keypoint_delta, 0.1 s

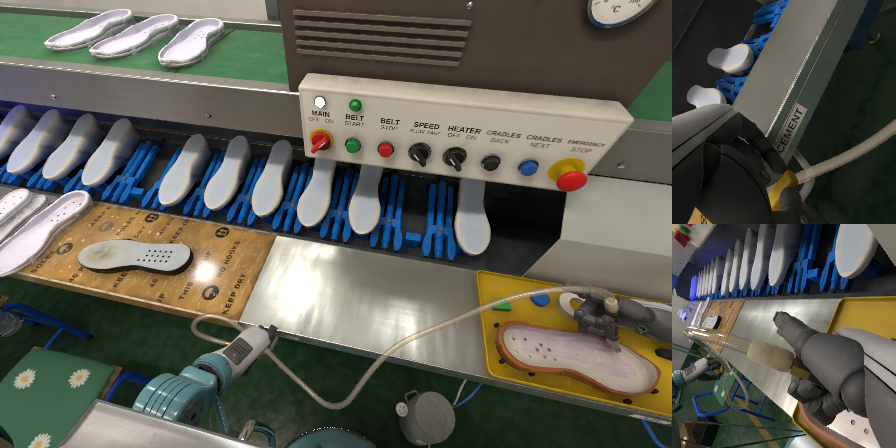R 393 456 148, -87 7 -50, -40 49 78, 0, tips 65 96 79, 22 45 66, 4 44 58. L -160 616 176, -8 97 23, -57 14 -81, 9, tips 18 -30 106, 18 -64 108, 6 -44 74. Base. Head 12 50. Camera 588, 0 76 64, 100 0 0

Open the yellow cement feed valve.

R500502501500497500500496500t499500501i500502495m500504496 L499500505506499508496501494t498492499i500499500m500500500 B500500500
